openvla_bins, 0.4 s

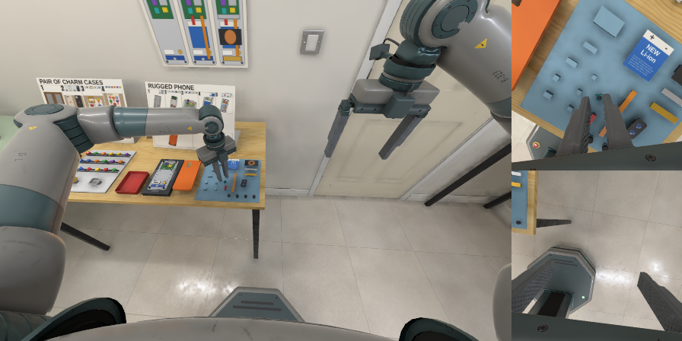R 255 -46 431, 0 66 75, 100 4 -3, 128. L -135 24 696, -1 66 75, 77 -47 42, 19. Base. Camera 1381, 0 -66 -75

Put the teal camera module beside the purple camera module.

128 128 128 128 128 128 255 131 131 130 128 127 126 38 128 128 128
